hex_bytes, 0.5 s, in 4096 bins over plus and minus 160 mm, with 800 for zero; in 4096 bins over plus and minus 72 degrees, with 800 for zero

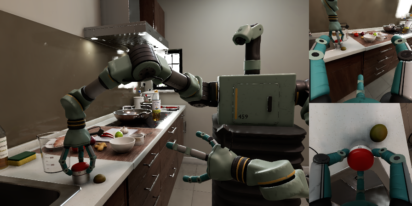R -277 306 679, 0 100 0, 22 0 -97, 55, tips 0 -36 146, 31 19 146, -29 17 146. L 91 218 570, -70 0 71, 61 -51 61, 142, tips 0 82 146, 71 -41 146, -71 -41 147. Camera 1216, 0 11 99, 100 2 0

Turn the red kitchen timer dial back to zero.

7F48007A580080080089580D65C87A9E49188D163A9078AE800800800800800800000800800800800800800800800800
